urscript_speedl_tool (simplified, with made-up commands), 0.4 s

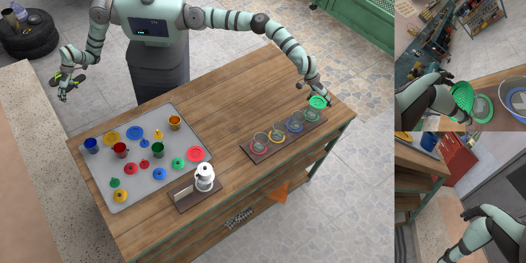R -633 1166 1038, 0 100 0, -44 0 -90, 81, tips 13 -10 103, 18 89 104, 3 90 105. L 534 1074 909, -4 100 2, -92 -4 39, 81, tips 3 -11 106, 18 -110 90, 3 -100 104. Base. Camera 1961, 0 82 57, 100 0 0

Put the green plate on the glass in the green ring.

right: speedl(in_tool([0.000, 0.000, 0.000, 0.00, 0.00, 0.00]), a=5)
right: rq_move(0)
right: set_thumb([0.000, 0.000, 0.000])
right: set_index([0.000, 0.000, 0.000])
right: set_middle([0.000, 0.000, 0.000])
left: speedl(in_tool([-0.002, -0.001, 0.050, 0.00, 0.00, 0.00]), a=5)
left: rq_move(46)
left: set_thumb([0.000, 0.000, 0.000])
left: set_index([0.000, 0.000, 0.000])
left: set_middle([0.000, 0.000, 0.000])
set_base([0.000, 0.000, 0.000])
